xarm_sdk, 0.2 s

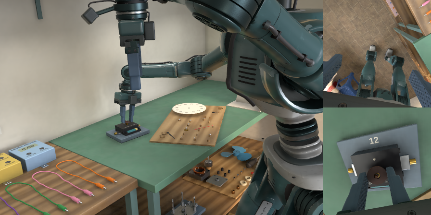R 487 -518 70, 13 10 -99, -78 -61 -16, 31. L 392 140 410, 0 0 -100, 0 -100 0, 110. Base. Camera 352 837 571, -1 -95 -32, -100 3 -5
right.set_servo_cartesian([486.8, -518.4, 70.2, -170.8, -0.2, -52.2])
right.set_gripper_position(242)
left.set_servo_cartesian([392.0, 140.5, 410.2, 180.0, 0.0, 0.0])
left.set_gripper_position(850)
base.move(0.0, 0.0, 0.0)

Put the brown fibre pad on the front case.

right.set_servo_cartesian([486.9, -518.5, 68.2, -170.8, 0.4, -52.2])
right.set_gripper_position(220)
